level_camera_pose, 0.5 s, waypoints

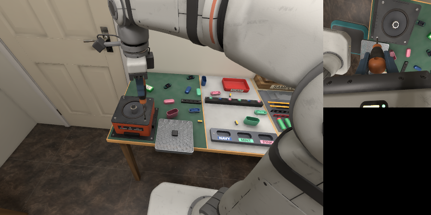R -67 306 359, 0 100 0, -15 0 99, 31. Base. Head 8 48. Camera 579, 0 74 67, 100 0 0
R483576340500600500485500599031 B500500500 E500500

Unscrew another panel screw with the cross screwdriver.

R483578340500600500564500577022
